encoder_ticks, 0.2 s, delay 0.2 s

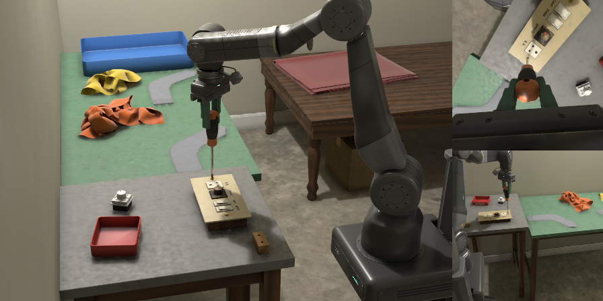R joints 31 27 73 0 80 -163, 453 -314 215, 1 0 -100, 75 67 0, 31. Torso joints 385. Base. Camera 758 1290 960, -19 -87 -45, -98 22 -1
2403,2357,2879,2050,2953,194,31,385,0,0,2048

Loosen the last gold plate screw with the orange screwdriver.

2402,2351,2863,2048,2976,271,22,385,0,0,2048
